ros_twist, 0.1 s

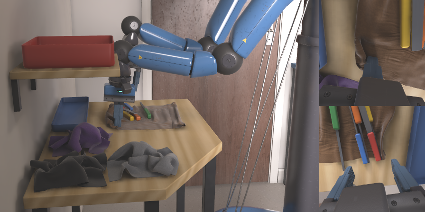R 580 -94 80, 17 18 -97, 96 20 21, 81. L 609 135 15, 9 0 -100, -100 0 -9, 0. Base. Camera 638 1354 402, -13 -96 -27, -99 13 0

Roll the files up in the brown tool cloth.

right_twist: {linear: {x: 0.000, y: 0.000, z: 0.000}, angular: {x: 0.00, y: 0.00, z: 0.00}}
right_gripper: {position: 0.081}
left_twist: {linear: {x: 0.029, y: 0.002, z: -0.002}, angular: {x: 0.00, y: 0.00, z: 0.00}}
left_gripper: {position: 0.004}
cmd_vel: {linear: {x: 0.000, y: 0.000}, angular: {z: 0.00}}
